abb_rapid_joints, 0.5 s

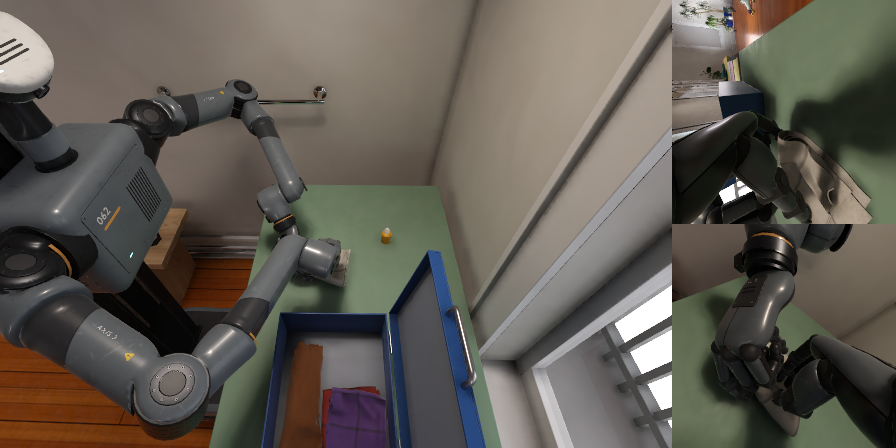R joints 67 43 -79 103 84 -42 -15, 513 57 50, 0 1 -100, 9 100 1, 11, tips 17 33 123, 25 60 125, 6 61 126, -14 61 122. L joints 49 69 -72 117 -130 23 133, 484 69 36, 75 -2 -66, 19 97 18, 59, tips 17 12 122, 27 -82 125, 6 -44 75, -13 -40 67. Torso joints 619. Base. Camera 585 -450 825, -5 65 -76, 100 5 -2
T_ROB_R: MoveAbsJ [67.1,42.9,-78.7,103.1,84.2,-42.3,-15.4], vmax, fine, tool0;
T_ROB_R: g_MoveTo 11.2;
T_ROB_R: Set_thumb [16.9,32.6,123.0];
T_ROB_R: Set_index [24.6,59.5,125.2];
T_ROB_R: Set_middle [5.6,61.0,125.6];
T_ROB_R: Set_ring [-13.8,60.8,122.0];
T_ROB_L: MoveAbsJ [48.7,69.1,-72.4,117.3,-129.8,23.1,133.2], vmax, fine, tool0;
T_ROB_L: g_MoveTo 59.1;
T_ROB_L: Set_thumb [17.0,12.4,122.0];
T_ROB_L: Set_index [26.8,-82.4,125.0];
T_ROB_L: Set_middle [5.6,-44.1,74.7];
T_ROB_L: Set_ring [-13.1,-40.0,67.1];
Set_torso [619.4];
Set_base [0.0,0.0,0.0];

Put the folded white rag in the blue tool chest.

T_ROB_R: MoveAbsJ [66.7,43.0,-78.8,102.9,84.2,-42.0,-15.9], vmax, fine, tool0;
T_ROB_R: g_MoveTo 36.2;
T_ROB_R: Set_thumb [16.9,20.6,123.0];
T_ROB_R: Set_index [25.8,72.8,124.7];
T_ROB_R: Set_middle [5.6,73.6,124.6];
T_ROB_R: Set_ring [-15.4,73.5,120.8];
T_ROB_L: g_MoveTo 59.3;
T_ROB_L: Set_thumb [16.9,12.8,121.6];
T_ROB_L: Set_index [26.4,-81.8,125.1];
T_ROB_L: Set_middle [5.6,-44.1,74.6];
T_ROB_L: Set_ring [-13.0,-39.9,67.1];
Set_base [-0.1,0.0,0.0];
